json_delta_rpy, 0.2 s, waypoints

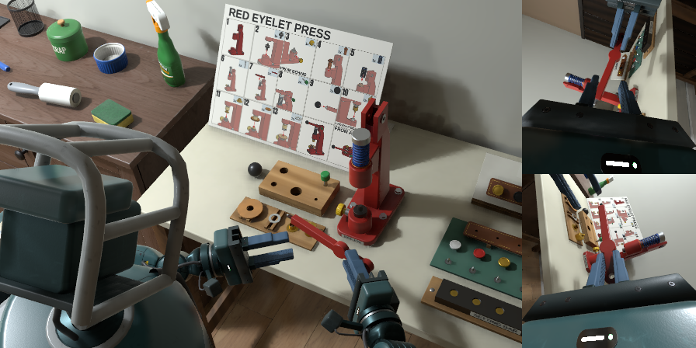R 460 -56 930, 58 81 -6, 19 -6 98, 16. L 419 63 924, 71 -69 11, 1 -14 -99, 36. Base. Camera -99 -454 1877, 48 51 -72, 65 -75 -10

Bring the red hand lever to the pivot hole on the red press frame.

{"right": {"position": {"x": 5.6, "y": 7.4, "z": 11.3}, "rotation": {"roll": -11.6, "pitch": -10.7, "yaw": 13.1}, "grip": 0.07}, "left": {"position": {"x": -0.3, "y": -0.2, "z": 1.3}, "rotation": {"roll": 0.0, "pitch": -0.7, "yaw": 0.0}}, "base": {"forward": 0.1, "left": 0.0, "turn_left": 0.0}}
